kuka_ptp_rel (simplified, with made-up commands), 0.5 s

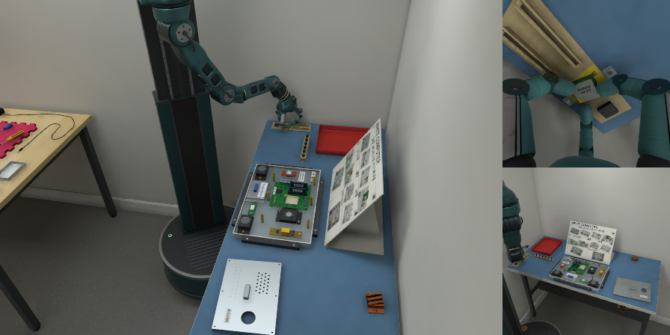R joints -110 23 64 -25 -54 -139, -46 471 5, 0 1 -100, -21 -98 -1, 32, tips 0 -26 135, 21 12 135, -21 12 135. Torso joints 751. Base. Camera 1476 -180 1043, -75 23 -62, 32 95 -5

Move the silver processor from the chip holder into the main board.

PTP_REL {A1 -0.20, A2 -1.25, A3 1.97, A4 1.33, A5 0.12, A6 -2.28}
GRIP(38.0)
SET_thumb({thumb_x 0.0, thumb_y -4.5, thumb_z 4.0})
SET_index({index_x 5.9, index_y 3.2, index_z 3.5})
SET_middle({middle_x -4.9, middle_y 3.2, middle_z 3.5})
